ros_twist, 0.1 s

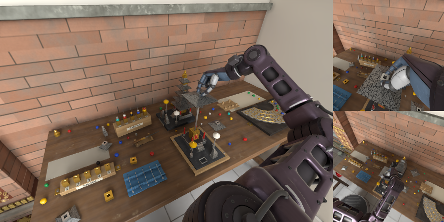R 263 -558 1077, 29 48 -82, 87 -50 1, 8, tips 13 24 104, 13 51 106, 5 38 53, -8 36 47, -18 35 43. Base. Head -56 36. Camera 97 -77 1353, 45 -67 -59, -83 -55 0

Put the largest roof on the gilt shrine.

twist: {linear: {x: -0.002, y: 0.009, z: -0.077}, angular: {x: 0.00, y: 0.00, z: 0.00}}
gripper: {position: 0.000}
thumb: {thumb_x: 0.000, thumb_y: 0.000, thumb_z: 0.000}
index: {index_x: 0.000, index_y: 0.000, index_z: 0.000}
middle: {middle_x: 0.000, middle_y: 0.000, middle_z: 0.000}
ring: {ring_x: 0.000, ring_y: 0.000, ring_z: 0.000}
little: {little_x: 0.000, little_y: 0.000, little_z: 0.000}
cmd_vel: {linear: {x: 0.000, y: 0.000}, angular: {z: 0.00}}
head: {pan: 0.00, tilt: 0.00}
